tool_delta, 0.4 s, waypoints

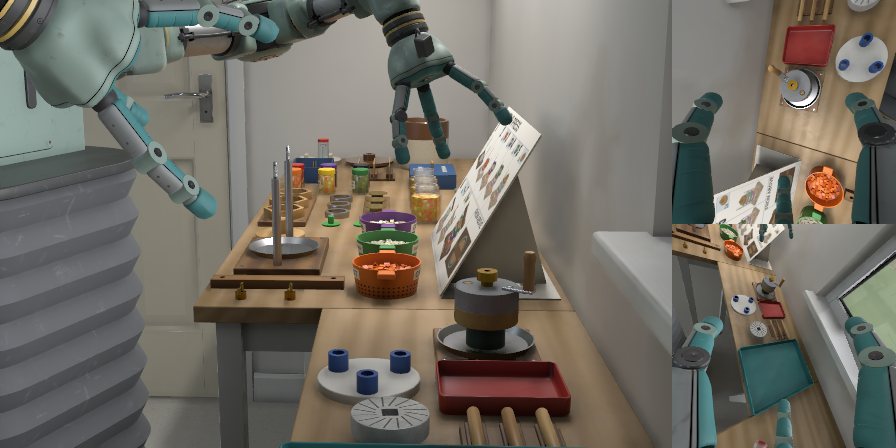R -108 78 719, 61 51 60, 73 -8 -68, 142, tips 0 -82 147, 71 41 147, -71 41 147. L 152 177 1264, 35 89 -29, -81 14 -57, 142, tips 0 82 147, 71 -41 147, -71 -41 147. Base. Camera 1277, 0 22 97, 100 1 0

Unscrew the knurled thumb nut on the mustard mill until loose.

R500500499500500500500 L555527574539493498500 B500500500
